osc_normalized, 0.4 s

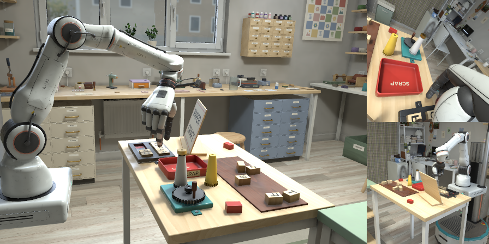R 524 62 87, -1 2 -100, -53 -85 -2, 34, tips 21 28 177, 21 105 178, 9 62 105, -14 57 94, -30 56 84. Camera 283 -1052 435, 26 93 -24, 96 -26 3

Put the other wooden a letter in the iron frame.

[0.230, -0.152, 0.003, 0.001, 0.010, 0.799, 0.49, 0.000, 0.000, 0.000, 0.000, 0.000, 0.000, 0.000, 0.000, 0.000, 0.000, 0.000, 0.000, 0.000, 0.000, 0.000]
